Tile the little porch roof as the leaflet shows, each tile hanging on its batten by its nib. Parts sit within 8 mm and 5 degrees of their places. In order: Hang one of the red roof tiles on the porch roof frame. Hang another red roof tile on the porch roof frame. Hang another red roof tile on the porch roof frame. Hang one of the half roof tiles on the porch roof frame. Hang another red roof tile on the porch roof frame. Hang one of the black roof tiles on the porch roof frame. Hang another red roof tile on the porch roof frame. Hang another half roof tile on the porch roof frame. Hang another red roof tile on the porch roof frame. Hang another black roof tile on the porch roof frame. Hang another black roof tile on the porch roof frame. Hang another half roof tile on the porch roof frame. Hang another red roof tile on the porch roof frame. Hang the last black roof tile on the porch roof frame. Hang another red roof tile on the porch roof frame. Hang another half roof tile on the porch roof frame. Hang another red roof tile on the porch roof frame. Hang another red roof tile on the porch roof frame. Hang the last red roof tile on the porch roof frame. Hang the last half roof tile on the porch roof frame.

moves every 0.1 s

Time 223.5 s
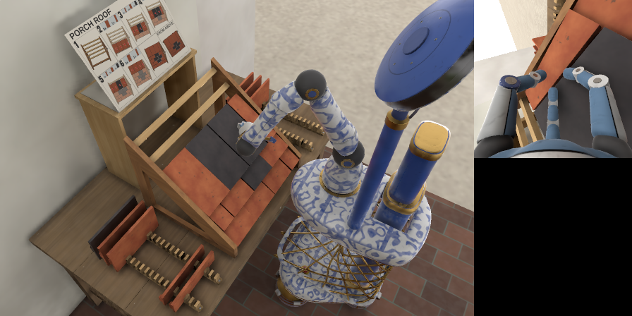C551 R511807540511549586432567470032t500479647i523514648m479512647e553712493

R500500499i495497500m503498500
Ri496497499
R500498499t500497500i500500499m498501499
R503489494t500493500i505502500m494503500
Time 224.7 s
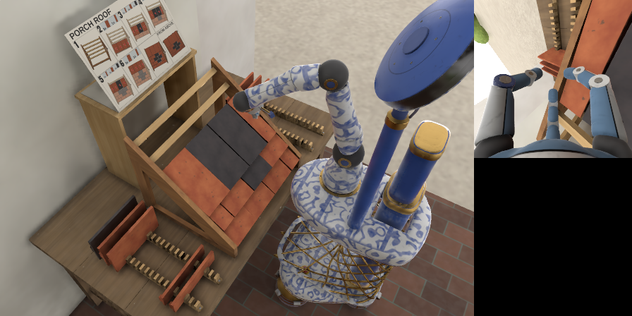C551 R515788557523570568413546483040t500472647i524514647m476514647e569705496

R502486540491514510500
R502487540491514510500
R503488540491513509500
R503491540491513510500
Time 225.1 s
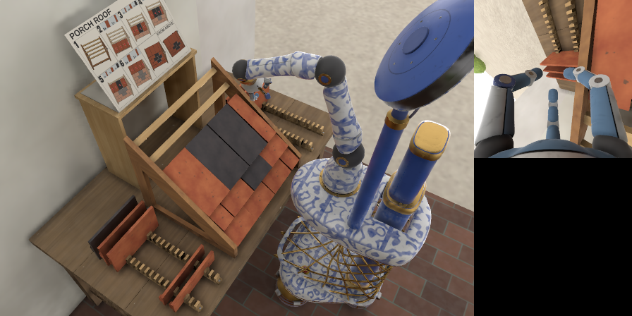C551 R516783574525581552405532496040t500472647i524514647m476514647e569706503

R503495540492514510500
R503500540492514510500
R502506540491513510500
R503514540491513510500
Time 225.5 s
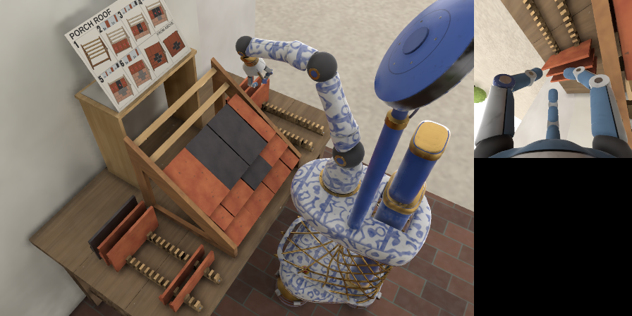C551 R517783588522590538403520510040t500472647i524514647m476514647e565711514

R503521540491514510500
R503528540491514510500
R503532539491513510500
R503535539492514510500
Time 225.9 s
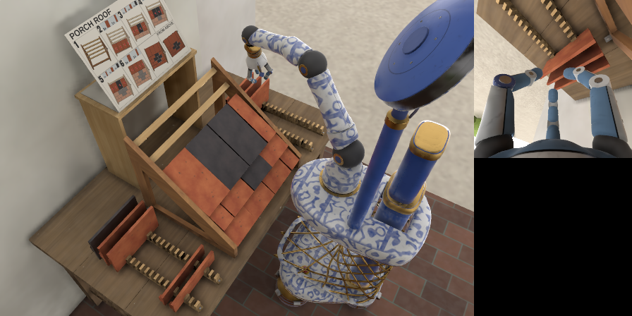C551 R518794604515597521404509528040t500472647i524514647m476514647e560722531

R503537540492514510500
R503539540491513510500
R503540537492513509500
R502539529494511507500
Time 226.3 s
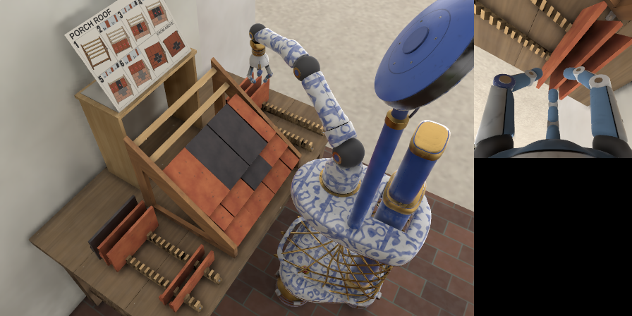C551 R519813622504600504412501548040t500472647i524514647m476514647e559741549

R501536521496507506500
R500527513497504504500
R500519507499502502500
R500510502500501501500
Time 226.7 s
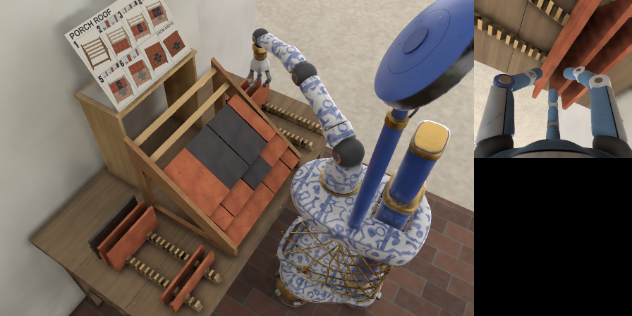C551 R518823627499600500415499553040t500472647i524514647m476514647e559754557

hold
R500499500
hold
R500502500t500503500i497498500m503498500
R500512501t500505500i495497500m505497500
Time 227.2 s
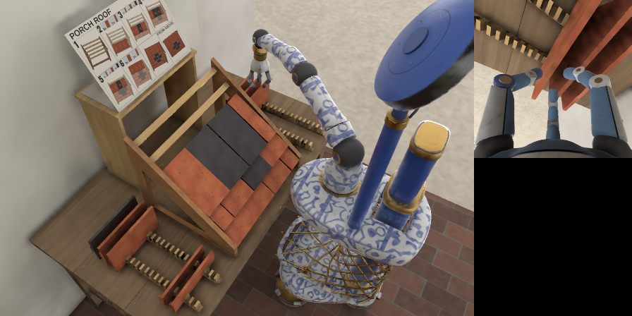C551 R518824627499600500415499553039t500473647i524514647m477514647e560754557

R501523501t500505500
R501525501t500505500i495497500m505497500
R500519500t500505500i495497500m505497500
R500510500t500505500i495497500m505497500
